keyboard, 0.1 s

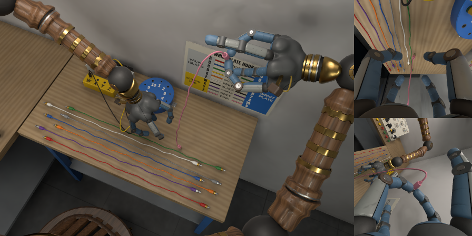R 148 593 469, -86 34 37, 23 -40 89, 7, tips 0 -13 162, 116 0 177, 0 14 163, -117 0 177. L -29 1091 517, 41 89 -18, -30 32 90, 80, tips 0 50 179, 50 0 179, 0 -50 179, -50 0 179. Base. Camera 1243, 4 89 45, 100 -5 0

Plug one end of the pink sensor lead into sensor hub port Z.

R> x7
